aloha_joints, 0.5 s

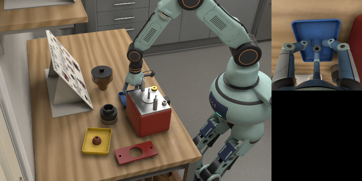R joints 23 34 108 7 30 -82, 418 -190 27, 0 0 -100, 59 80 0, 36, tips 0 -27 146, 22 13 146, -22 13 146. Torso joints 262. Base. Camera 895 928 1002, -31 -73 -61, -92 38 2
[0.403, 0.599, 1.878, 0.116, 0.529, -1.434, 0.25, 0.000, -0.027, 0.146, 0.022, 0.013, 0.146, -0.022, 0.013, 0.146, 0.262, 0.000, 0.000, 0.000]

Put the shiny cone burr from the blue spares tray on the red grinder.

[0.401, 0.622, 1.875, 0.120, 0.506, -1.436, 0.14, 0.000, -0.021, 0.144, 0.015, 0.008, 0.143, -0.014, 0.008, 0.143, 0.262, 0.000, 0.000, 0.000]
